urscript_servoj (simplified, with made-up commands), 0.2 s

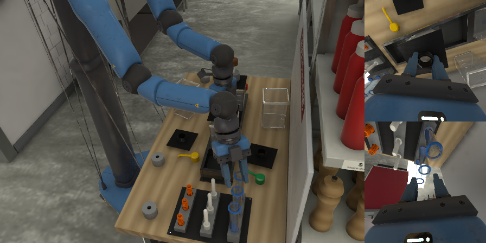R joints 21 22 77 -16 -80 39, 584 -473 201, 21 -37 -91, 87 50 0, 41. L joints -41 33 61 0 -94 11, 492 -143 185, 0 0 -100, 50 86 0, 37. Torso joints 826. Base. Camera 656 -1042 920, -26 71 -65, 96 26 -10
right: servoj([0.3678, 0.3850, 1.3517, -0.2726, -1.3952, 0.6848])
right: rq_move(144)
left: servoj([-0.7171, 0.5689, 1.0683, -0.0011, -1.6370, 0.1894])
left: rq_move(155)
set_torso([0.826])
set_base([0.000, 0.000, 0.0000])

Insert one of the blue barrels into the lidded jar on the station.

right: servoj([0.3636, 0.3822, 1.3362, -0.2749, -1.3784, 0.6935])
left: servoj([-0.7160, 0.5780, 1.0330, -0.0011, -1.6105, 0.1883])
left: rq_move(192)
set_base([0.000, 0.000, 0.0001])
